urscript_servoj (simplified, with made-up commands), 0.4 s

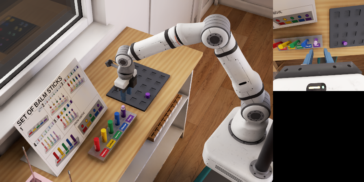R joints -27 27 97 0 57 17, 542 248 953, -1 0 -100, 16 -99 -1, 36. Torso joints 437. Camera -202 1101 2148, 44 -54 -72, -78 -63 0
servoj([-0.4730, 0.4647, 1.6877, 0.0076, 0.9919, 0.3054])
rq_move(171)
set_torso([0.437])

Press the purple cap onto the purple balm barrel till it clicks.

servoj([-0.3127, 0.4317, 1.8412, -0.0011, 0.8763, 0.1500])
